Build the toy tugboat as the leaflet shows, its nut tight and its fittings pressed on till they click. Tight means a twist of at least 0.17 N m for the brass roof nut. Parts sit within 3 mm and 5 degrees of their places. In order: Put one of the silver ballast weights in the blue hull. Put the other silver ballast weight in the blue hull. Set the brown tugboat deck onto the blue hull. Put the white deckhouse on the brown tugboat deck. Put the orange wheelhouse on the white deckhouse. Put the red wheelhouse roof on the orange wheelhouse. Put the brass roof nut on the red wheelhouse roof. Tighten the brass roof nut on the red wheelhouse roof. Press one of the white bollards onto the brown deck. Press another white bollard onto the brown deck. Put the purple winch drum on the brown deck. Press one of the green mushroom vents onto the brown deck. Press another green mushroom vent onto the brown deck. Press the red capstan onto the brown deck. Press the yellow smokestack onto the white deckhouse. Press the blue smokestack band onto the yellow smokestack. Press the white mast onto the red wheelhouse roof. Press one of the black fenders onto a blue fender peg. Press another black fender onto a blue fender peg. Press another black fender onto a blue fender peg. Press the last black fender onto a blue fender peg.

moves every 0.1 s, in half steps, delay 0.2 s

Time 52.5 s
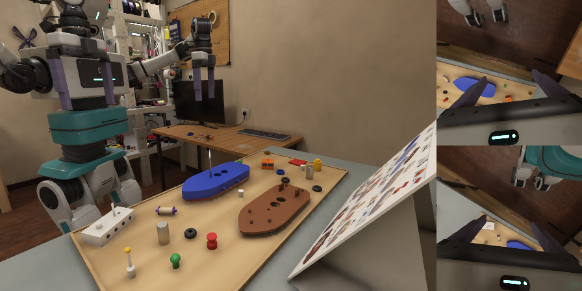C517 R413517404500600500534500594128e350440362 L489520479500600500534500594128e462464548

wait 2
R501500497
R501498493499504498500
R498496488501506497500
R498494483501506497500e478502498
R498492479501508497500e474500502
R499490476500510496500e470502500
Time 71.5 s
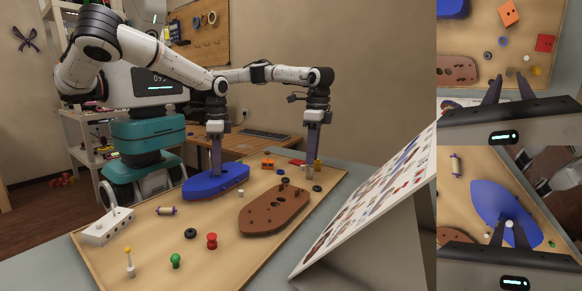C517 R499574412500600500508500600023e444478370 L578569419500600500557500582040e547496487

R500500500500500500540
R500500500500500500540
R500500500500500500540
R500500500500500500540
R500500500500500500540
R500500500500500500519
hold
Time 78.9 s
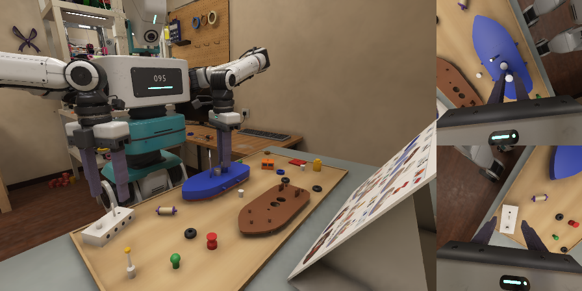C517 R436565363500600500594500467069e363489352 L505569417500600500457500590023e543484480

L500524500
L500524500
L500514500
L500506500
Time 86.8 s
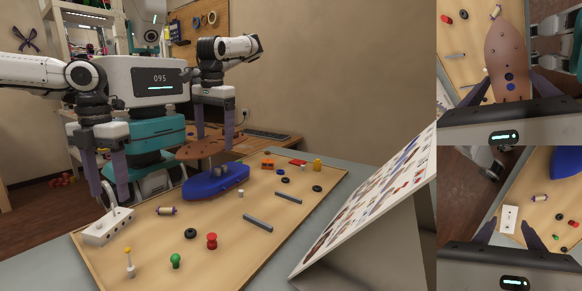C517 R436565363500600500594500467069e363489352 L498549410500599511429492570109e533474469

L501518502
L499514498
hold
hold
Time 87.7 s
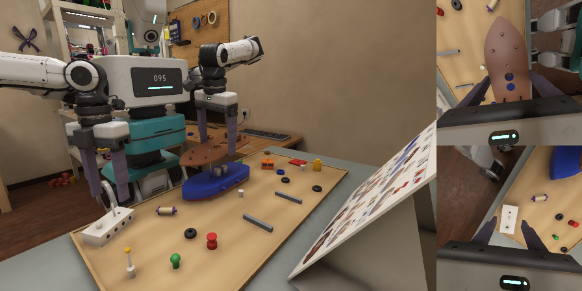C517 R436565363500600500594500467069e363488352 L500554412501599514429491570109e533476468

L501534497487498500500
L501542497478498500500
L500544500482500500500e520510526
L498542501488500499500e510510511
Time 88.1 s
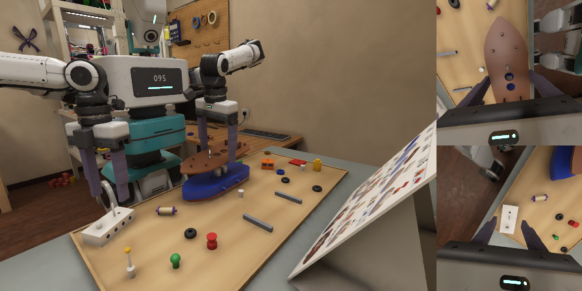C517 R436565363500600500594500467069e363488352 L500559411501599512429492570109e535479469

L498540501e505514502
L501538502
L501532502
L500522500
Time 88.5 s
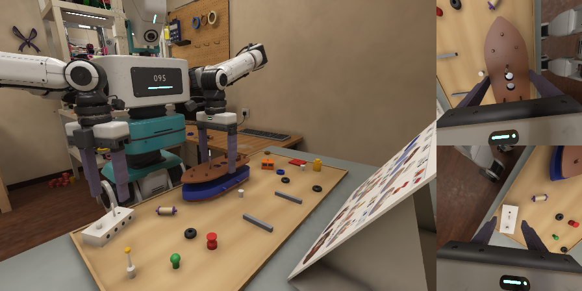C517 R436565363500600500594500467069e363488352 L500569411501600500428501570109e538482473

L500510500
L500502500
hold
hold
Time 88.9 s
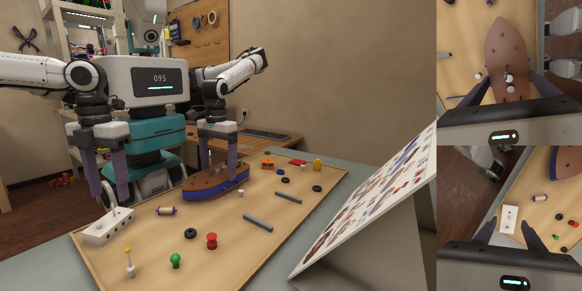C517 R436565363500600500594500467069e363489352 L500575411501600500428501570109e538485472

R502512499
R501528497
R501548497
R500564500
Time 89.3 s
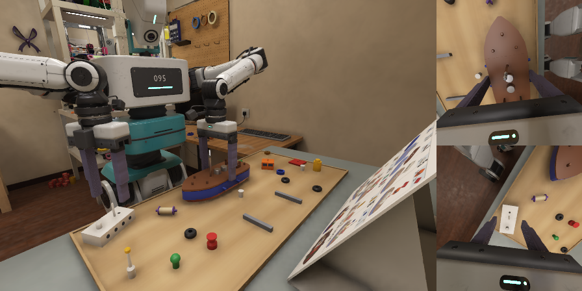C517 R436566363500600500594500467069e363489352 L500575411501600500428501570109e538485472

R500564500e505526493
R500552500
R500532500
R500514500
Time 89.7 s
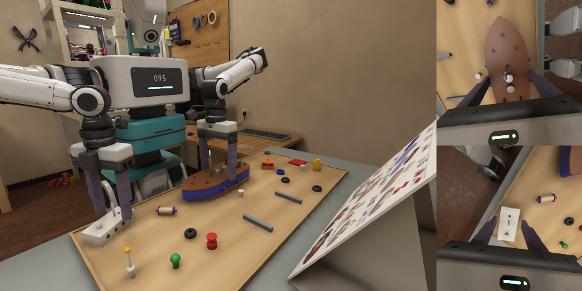C517 R437579363500600500594500467069e365493350 L500575411501600500428501570109e538485472

hold
hold
hold
R500500500500500500460 L500500500500500500510
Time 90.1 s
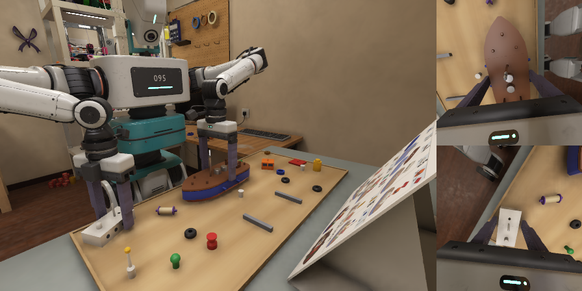C517 R437583363500600500594500467069e366494350 L500575411501600500428501570109e538485472

R500500500500500500460 L500500500500500500507
R500500500500500500460
hold
R500500500500500500460
R500500500500500500490
R500488500500502500490 L500492500
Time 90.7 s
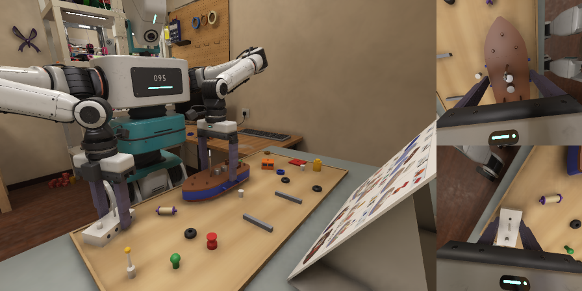C517 R437583363500600500594500467053e366494350 L500575411501600500428501570116e538485472

R501470502500508500490 L501474502
R515454515500528500500 L518458513500494500500
R534448534500556500500 L543452532500486500500
R549450547500576500500e562466488 L571462549501480502500
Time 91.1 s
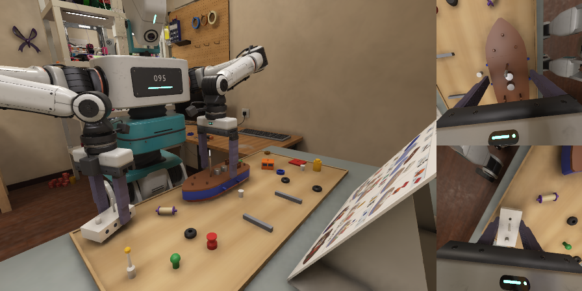C517 R437579364500600500592500461053e365494350 L500571412501600500428501569116e538483472

R551460550500584500500e567462490 L584484562501476502500
R549468547502586499500e565466495 L590498566500472500500
R544474542502586499500e560470498 L592502565500470500500
R541474540500586500500e557468502 L593502567502470499500
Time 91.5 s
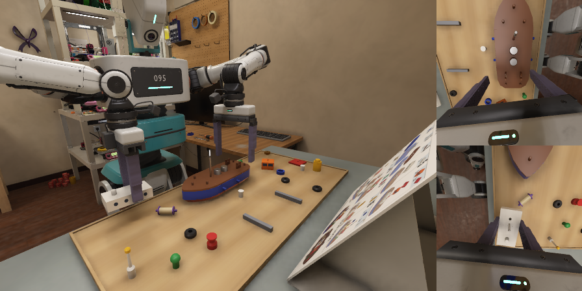C517 R447569373500600499556500417053e377487348 L516565423500600500418500557116e545480488

R540476538500586500500 L593502567502470499500
R538476539499586498500 L590508564500474500500
R537476537499586498500 L585520559500478500500e502516564
R539476536502584499500 L562532546502484499500
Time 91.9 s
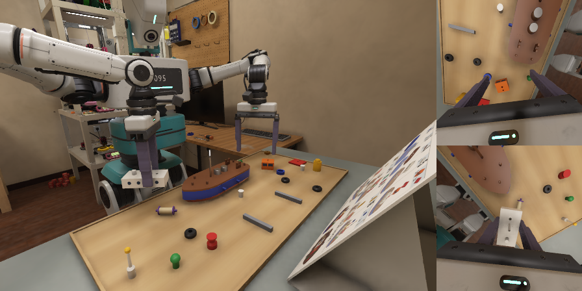C517 R457563382499600500493500400053e390480348 L537565438500600499407500536116e549482509

R539478536502584499500 L532538522502490499500
R536478535500586500500e548464523 L510530506
R536476535500586500500e545460526 L500514500
R537474537500586500500e546464528
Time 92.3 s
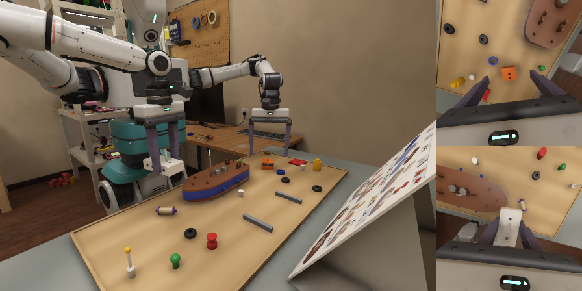C517 R465558391500600500434500425053e402474351 L549573446499600500403499526116e549486519

R538474539500586500500e545466531
R541476540499586498500e544464536 L500500500
R542474541499584498500e544464540
R545472544502584499500e545464544
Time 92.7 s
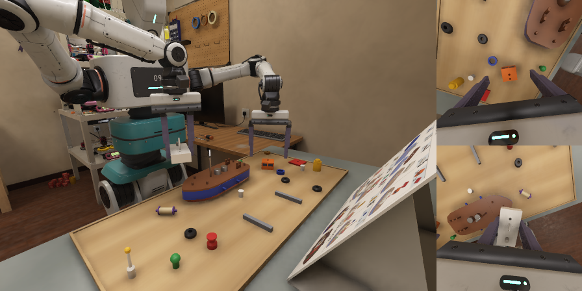C517 R473553398499600500404499474053e413465358 L549573446500600500403500526116e550487518

R549470547502586499500
R550476548500582500500
R550488548500572500500
R537500537502550499500
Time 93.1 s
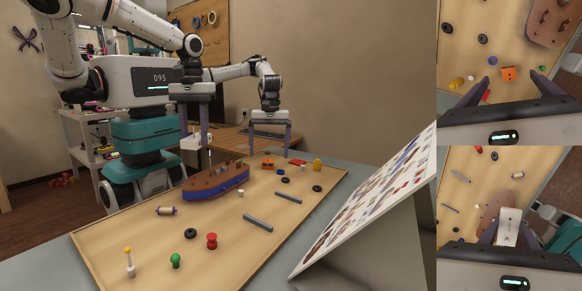C517 R483547407500600500408500538053e423457368 L549573446500600500403500526116e550487518

R515510517501522497500
R504512503
R499506498500500500500
hold
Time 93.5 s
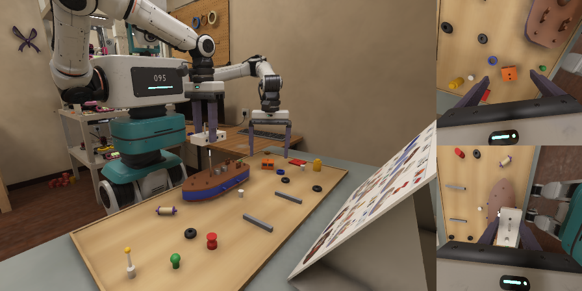C517 R491547415500600500429500570053e431454376 L549573446500600500403500526116e550487518

R500500500500500500500
hold
R507500492502500499500
R519498476504500500500
R526500468505498502500
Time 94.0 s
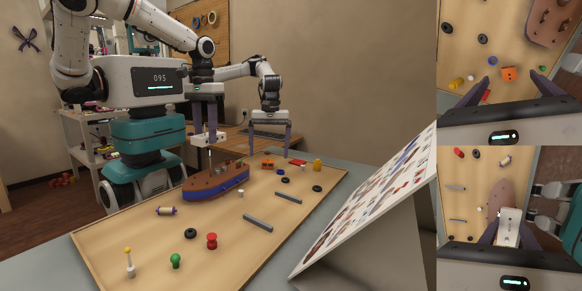C517 R491548415500600500429500570053e432454376 L549573446500600500403500526116e550487519

R524504472504498500500
R518508482
R509514491
R504516498
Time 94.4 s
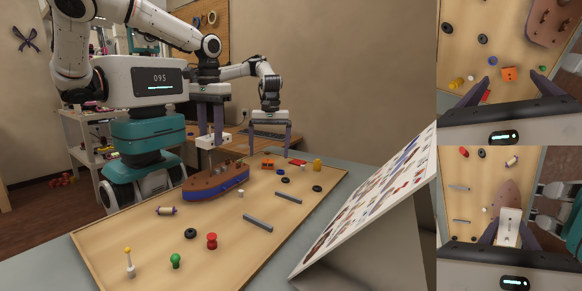C517 R495548409500600504428497570053e432458373 L549573446500600500403500526116e550487519

R500514500
R498510501
R500504500502500499500
R500500500
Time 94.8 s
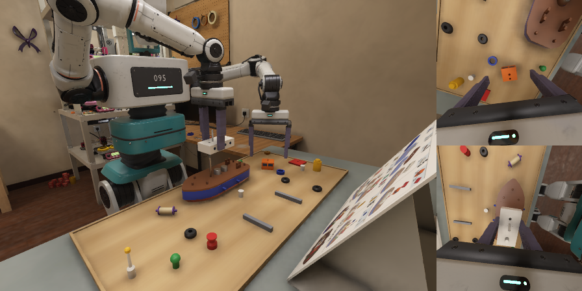C517 R497551408500600503428498570053e433460373 L549573446500600500403500526116e550487519

hold
hold
R500510500
R501520497
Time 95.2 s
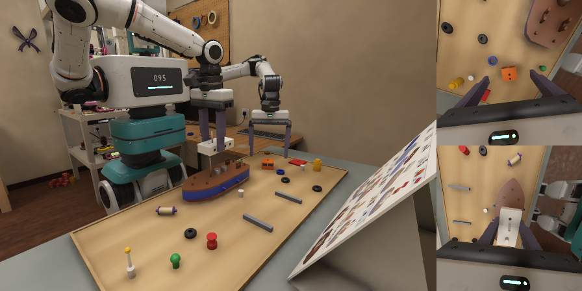C517 R496552408500600504428497570053e433460372 L549573446500600500403500526116e550487519

R501526497
R499526498498500501500
R499536498494498501500
R499550498491498500500
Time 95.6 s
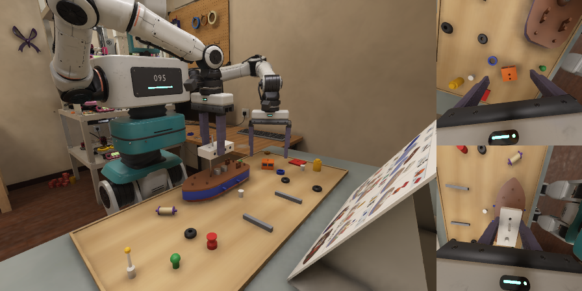C517 R497555408500600505428497570053e434462372 L549573446500600500403500526116e550487519

R500554500
R500550500
R500542500
R500532500
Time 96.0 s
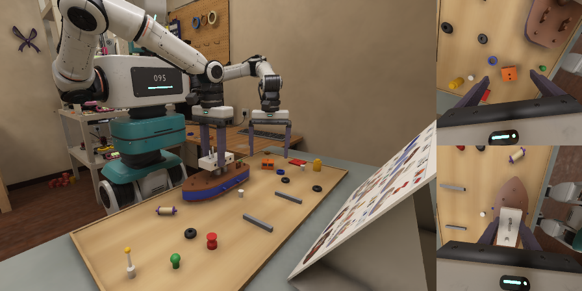C517 R497565408500600500428500569053e439464373 L549573446500600500403500526116e550487518

R500516500
R500504500
hold
hold
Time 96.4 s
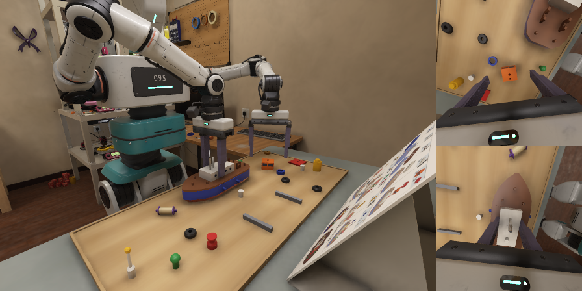C517 R497572408500600500428500569053e441468373 L549573446500600500403500526116e550487518

L500512500500500500460
L500526500500500500460
L500538500500500500460
L500540500
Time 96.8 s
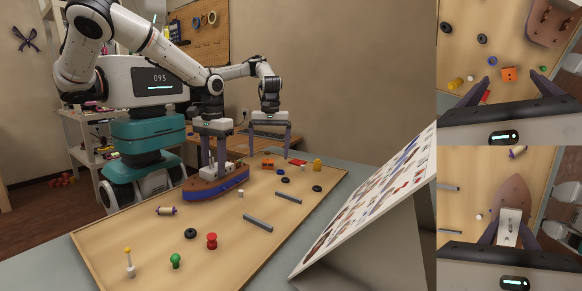C517 R497572408500600500428500569053e441468373 L549575446500600500403500526116e550487518

L500530500
L500514500
hold
L502502499500500500460
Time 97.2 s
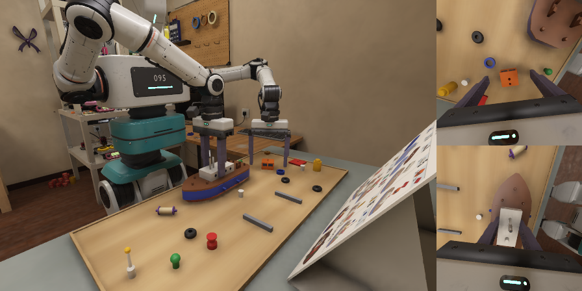C517 R497572408500600500428500569053e441468373 L549582446500600500403500526116e550491517

L502500499500500500478
L500500500
hold
hold
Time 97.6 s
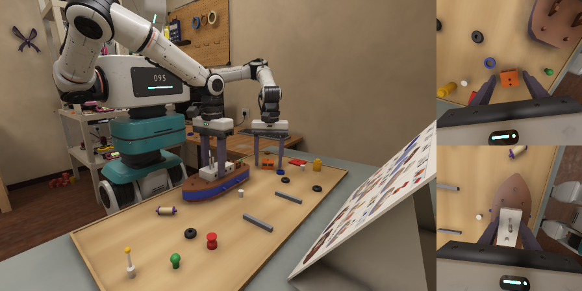C517 R497572408500600500428500569053e441468373 L549583446500600500403500526068e550491517

hold
R500500500500500500517 L500500500500500500460
L500500500500500500460
L500500500500500500460
L500500500500500500490
